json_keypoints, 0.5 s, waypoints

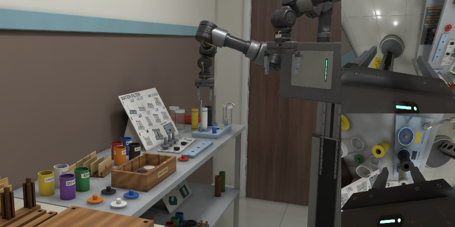R 195 -660 199, 0 0 -100, -73 68 0, 56. L 452 83 407, 0 0 -100, 26 -97 0, 110. Base. Camera 1801 1143 528, -59 -79 -17, -80 60 0
{"right": {"points": [195.3, -660.3, 319.5, 223.1, -686.2, 199.4, 167.3, -634.3, 199.5]}, "left": {"points": [452.3, 82.5, 527.2, 469.2, 20.0, 407.1, 435.5, 145.6, 407.4]}, "base": [0.0, 0.0, 0.000]}

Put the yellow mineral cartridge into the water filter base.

{"right": {"points": [207.1, -728.7, 284.0, 234.4, -754.7, 163.9, 178.8, -702.5, 164.1]}, "left": {"points": [452.3, 79.8, 527.1, 469.1, 17.5, 406.8, 435.4, 143.1, 407.3]}, "base": [-0.7, 0.0, 0.000]}
